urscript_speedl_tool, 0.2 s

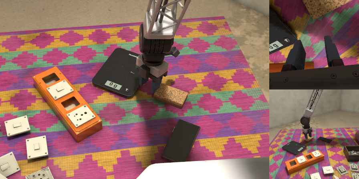R 80 920 839, -3 99 -10, 75 -5 -67, 40. Camera 1018, 2 75 66, 100 -3 0

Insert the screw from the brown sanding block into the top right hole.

speedl(in_tool([0.212, 0.129, 0.033, 0.11, 0.23, -0.11]), a=5)
rq_move(145)
